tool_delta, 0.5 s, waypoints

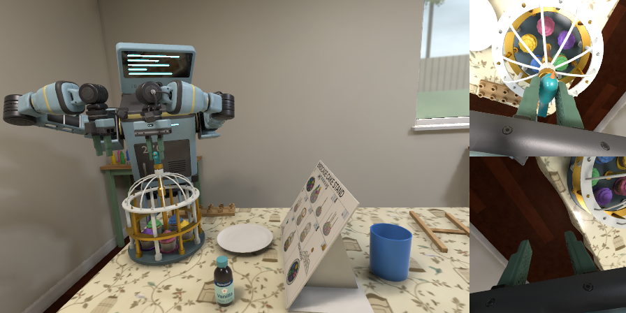R -485 128 894, 0 100 1, 88 0 -47, 46. L -275 143 831, 0 100 -1, -100 0 -2, 22. Base. Camera 470, -1 19 98, 100 6 0

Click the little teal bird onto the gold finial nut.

R500500500 L500500513499499501478 B500500500
